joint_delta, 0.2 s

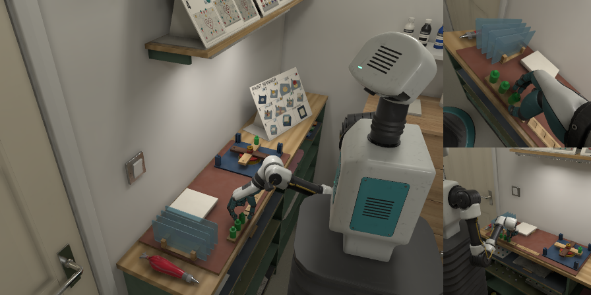R joints -14 13 128 26 -76 1, 352 -204 54, -5 20 -98, 98 22 0, 37, tips 15 21 124, 24 73 126, 6 72 125, -10 40 66, -21 39 60. Torso joints 443. Base. Camera 139 734 970, 25 -81 -54, -96 -29 -1

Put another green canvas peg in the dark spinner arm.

R499499497499504498501t500500500i500500500m500500500l500500500 B500500500
